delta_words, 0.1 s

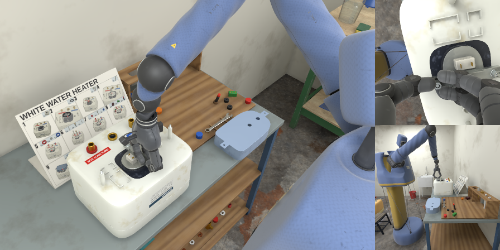R -69 874 719, 0 100 0, -53 0 85, 3, tips 0 -14 158, 15 9 159, -15 14 161. Base. Camera 1113, 5 70 71, 100 -7 0

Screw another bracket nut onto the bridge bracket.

R left 1 away 3 cw 24 close 3t500503498i500499499m500494497 B500500500
